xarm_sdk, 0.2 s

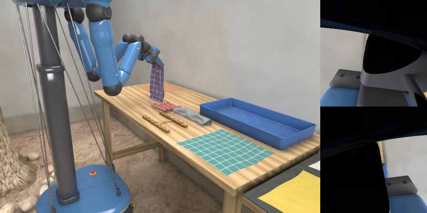R 507 -80 250, 74 3 -67, 67 -2 74, 3. L 505 19 253, 75 -3 -66, -66 -1 -75, 4. Base. Camera -301 -1316 478, 52 79 -32, 84 -54 1
right.set_servo_cartesian([507.5, -79.5, 249.9, 132.0, -2.0, 90.6])
right.set_gripper_position(31)
left.set_servo_cartesian([505.1, 18.6, 253.4, -131.6, -1.5, -91.1])
left.set_gripper_position(36)
base.move(0.0, 0.0, 0.0)

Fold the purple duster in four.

right.set_servo_cartesian([513.6, -79.3, 246.7, 132.7, -2.1, 90.6])
right.set_gripper_position(51)
left.set_servo_cartesian([510.3, 18.3, 250.1, -131.6, -1.5, -91.0])
left.set_gripper_position(53)
